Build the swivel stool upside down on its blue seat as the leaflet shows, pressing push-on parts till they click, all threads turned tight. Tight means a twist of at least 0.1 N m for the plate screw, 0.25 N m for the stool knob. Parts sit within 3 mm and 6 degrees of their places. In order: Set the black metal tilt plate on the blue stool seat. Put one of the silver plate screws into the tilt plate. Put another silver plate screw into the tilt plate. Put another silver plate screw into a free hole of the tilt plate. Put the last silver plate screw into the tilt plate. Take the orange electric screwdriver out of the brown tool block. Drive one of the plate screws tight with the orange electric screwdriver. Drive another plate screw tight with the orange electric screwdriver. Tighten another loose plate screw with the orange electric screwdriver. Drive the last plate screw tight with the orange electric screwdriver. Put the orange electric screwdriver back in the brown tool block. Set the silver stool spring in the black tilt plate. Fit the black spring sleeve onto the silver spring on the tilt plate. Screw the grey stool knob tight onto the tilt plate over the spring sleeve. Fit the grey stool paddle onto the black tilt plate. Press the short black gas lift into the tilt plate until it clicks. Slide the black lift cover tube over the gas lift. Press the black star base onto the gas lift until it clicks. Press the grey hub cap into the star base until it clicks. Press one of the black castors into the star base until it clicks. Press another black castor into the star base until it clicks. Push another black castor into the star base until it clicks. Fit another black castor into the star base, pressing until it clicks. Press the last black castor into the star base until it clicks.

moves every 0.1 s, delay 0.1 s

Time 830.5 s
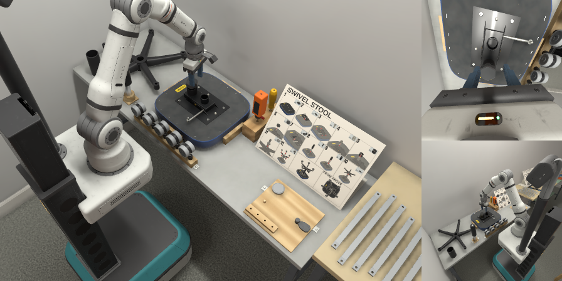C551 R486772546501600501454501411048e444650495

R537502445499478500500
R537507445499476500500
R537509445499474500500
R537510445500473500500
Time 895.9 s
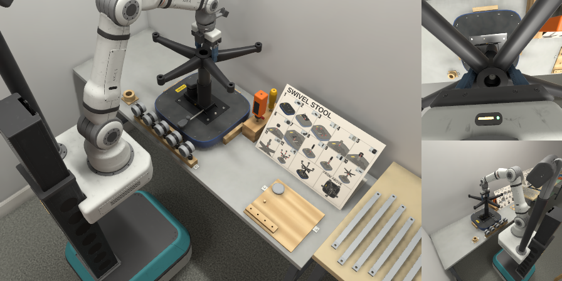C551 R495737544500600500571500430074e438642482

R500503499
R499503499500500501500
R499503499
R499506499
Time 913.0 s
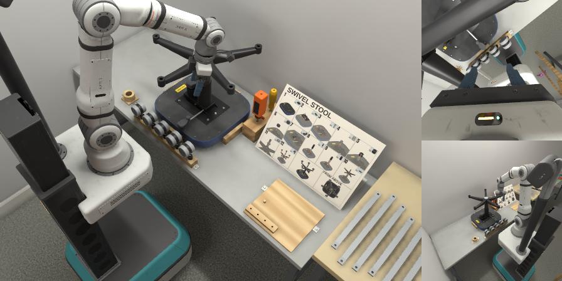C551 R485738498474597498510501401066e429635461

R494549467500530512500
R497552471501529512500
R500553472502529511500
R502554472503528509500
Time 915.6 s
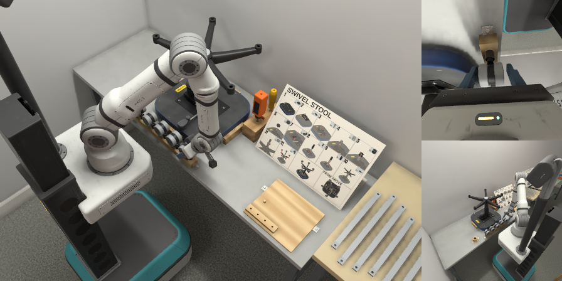C551 R475804481459582540430500429066e484665457

R500500500500500500460
R500500500500500500460
hold
hold
R500499500500500500460
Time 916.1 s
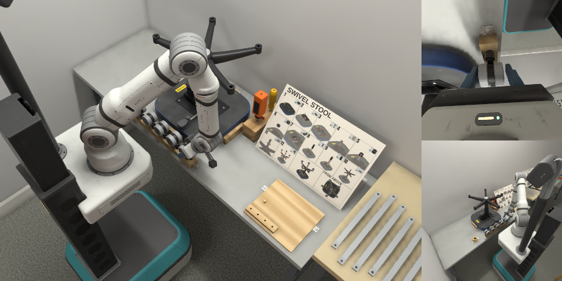C551 R475804481459582540430500429057e484665457

R500500500500500500460
R500500499500500500490
R500500499500500500490
R500500500500500500490
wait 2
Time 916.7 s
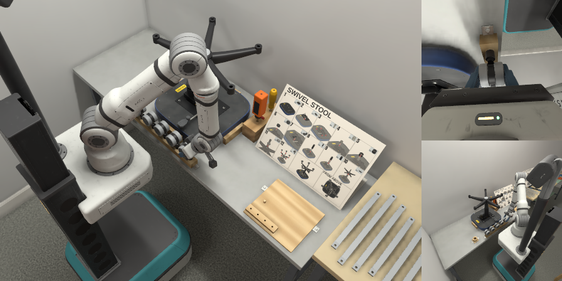C551 R476804481459582540430500429046e484665456

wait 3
R500484500
R500467500
R502448503
R504439508
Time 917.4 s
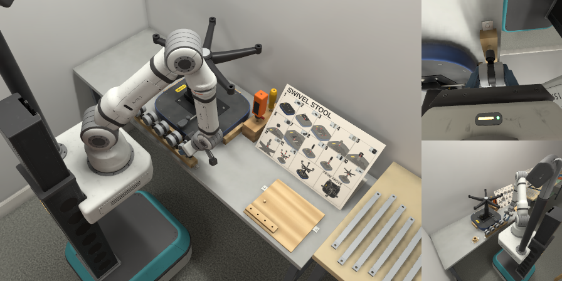C551 R476798481459582540430500429046e479660456

R505433513500500501500
R505432516
R507431519501501501500
R509432522
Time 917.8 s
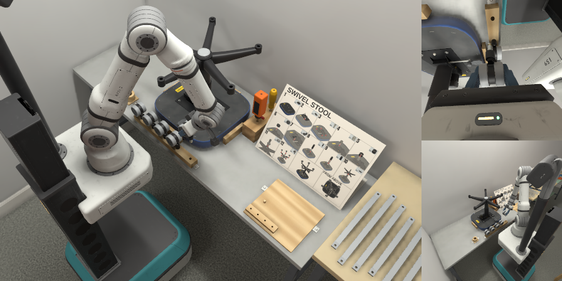C551 R477773485459582540430500429046e456644457

R510434525
R511435528
R512437532501501501500
R514440536
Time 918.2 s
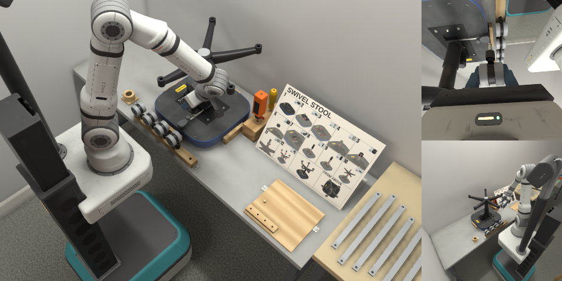C551 R480746495460582541429500429046e437636457

R517446542501501500500
R520451548501501500500
R522458554
R524465557501501501500
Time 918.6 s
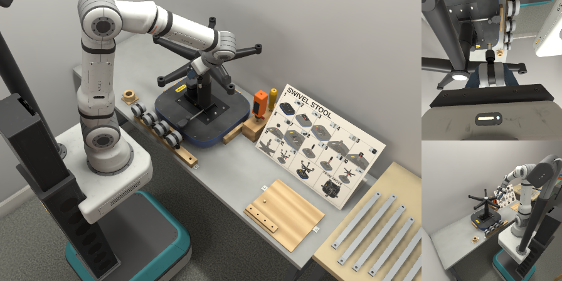C551 R486723511460582541428500430046e432635459

R526473561
R527479563501501500500
R529486564
R530490564
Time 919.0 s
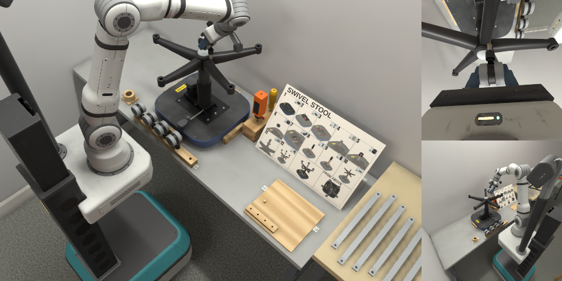C551 R496711535460582541428499431046e442639468

R532495565501501500500
R531499565
R526503564502502500500
R520506560
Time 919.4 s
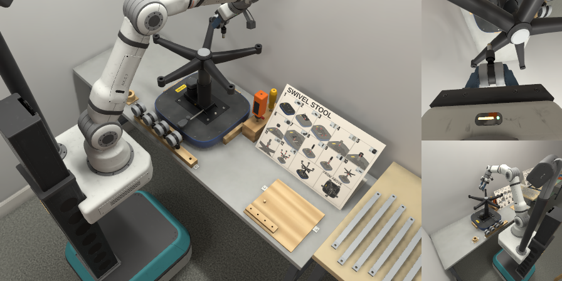C551 R508708560460582542428499431046e457650483

R509508547
R499508533
R494505519
R494503510
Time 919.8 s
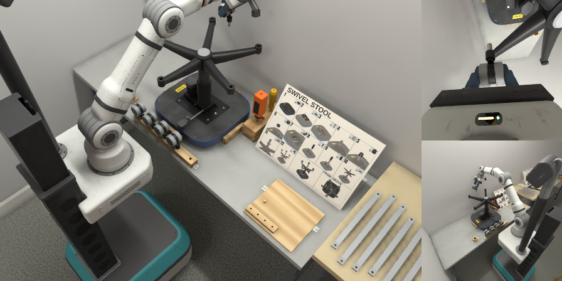C551 R513711580460581543427500432046e465661496

R497502505
hold
hold
hold
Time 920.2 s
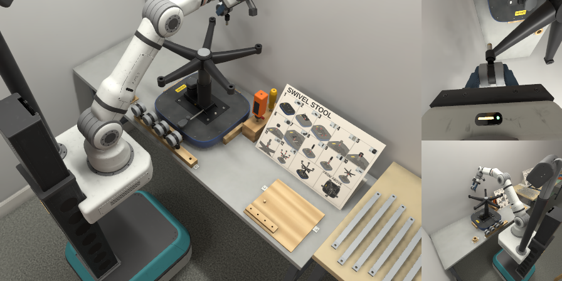C551 R511712583460581544427501432046e464662497

hold
R492500508
R484500517
R474502528
R470503533
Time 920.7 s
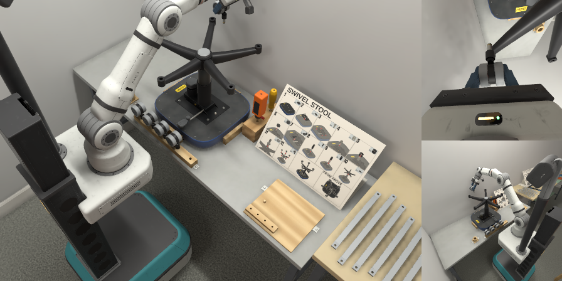C551 R507712587460581543427501432046e463662499

R473504530
R479504523
R489503511
R496503504
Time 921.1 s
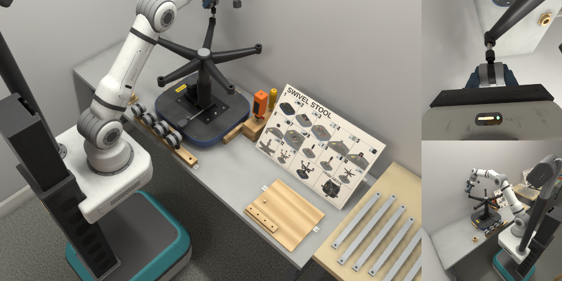C551 R497714598460581543427501432046e459663504

hold
hold
hold
hold
R500502499
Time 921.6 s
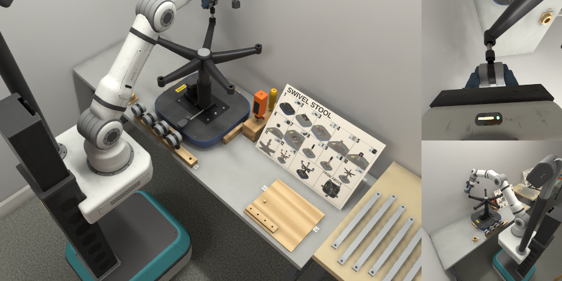C551 R497714599460581544427501432046e458663504

R500504499
R500506499
R500506500
R500506500
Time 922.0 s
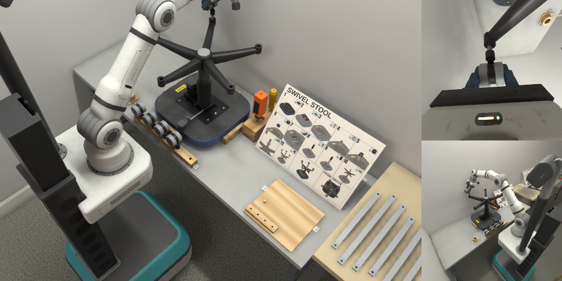C551 R497716598460581544427500432046e458663504

R500505500
R500505500
R500506500
R500506500
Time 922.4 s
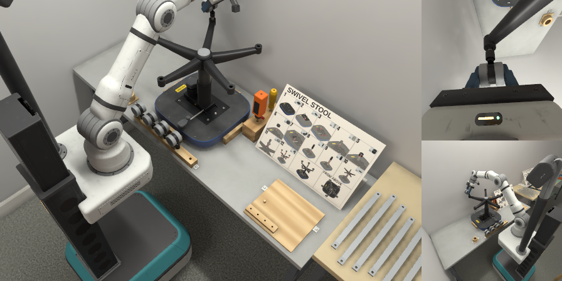C551 R497719599460581544427501432046e459663505

R500506500
R500506500
R500506500
R500507500
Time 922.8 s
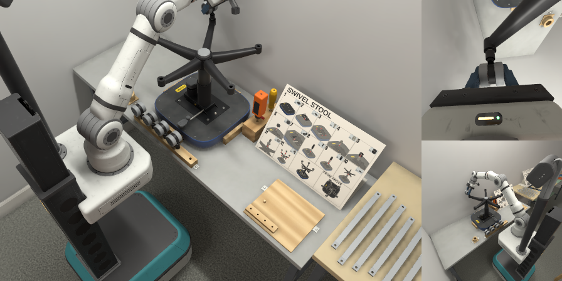C551 R497721599460581544427501432046e459663505

R500510500
R500512500
R500514500
R500516500
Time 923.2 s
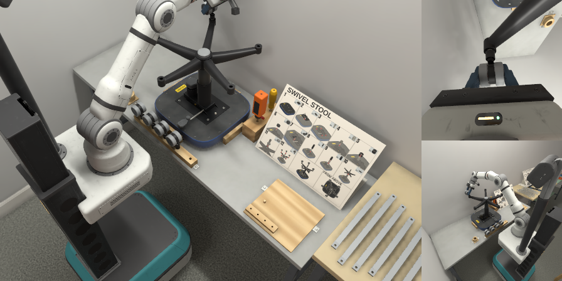C551 R497721599461581544427501432046e459663505

R500519500
R501501501
hold
R500501500
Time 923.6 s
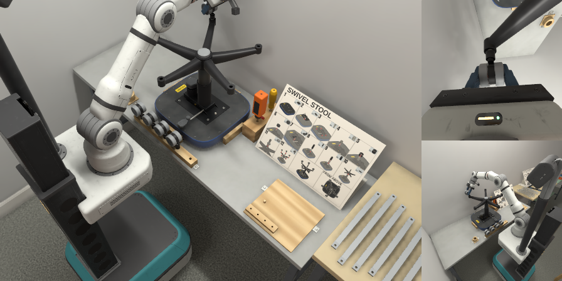C551 R497721599460581544427501432046e459664505

hold
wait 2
R500501499499500500518
hold
hold
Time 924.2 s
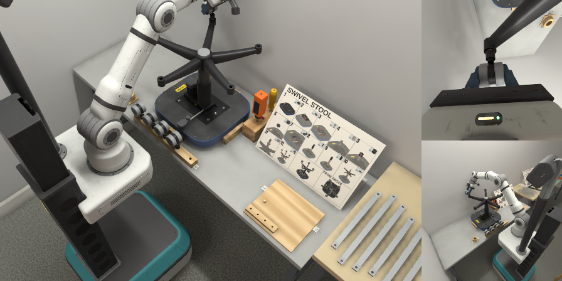C551 R497721599460581544427501432049e459663505

hold
hold
hold
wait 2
R503493497
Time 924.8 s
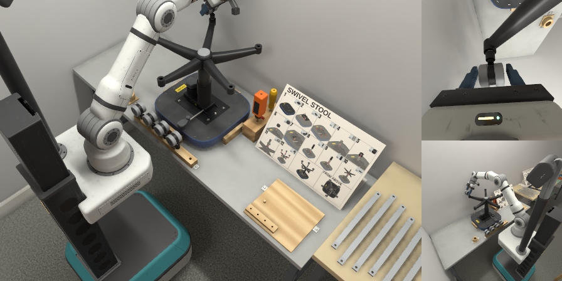C551 R497721598460581543427501432064e459664505

R507486493
R512476487
R513471482
R511471472
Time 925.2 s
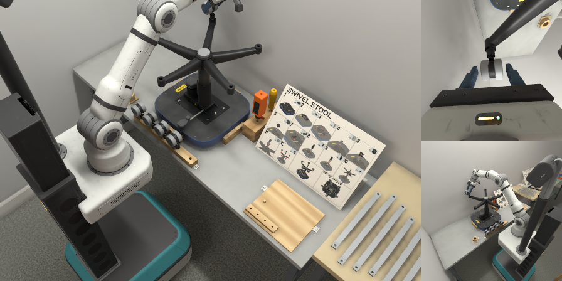C551 R500715595460581543427501432064e459663503

R507477460
R498487446
R490498437
R484507433
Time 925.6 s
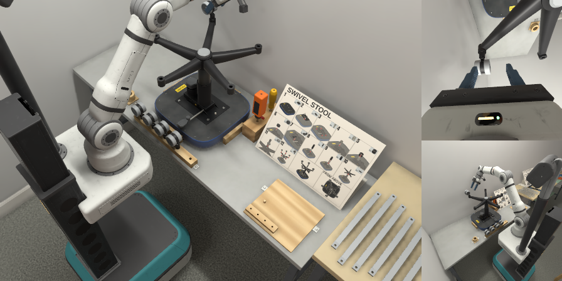C551 R502707577460581544427501432064e457655493

R482512433499499500500
R481516434
R479518434
R478521435499499500500
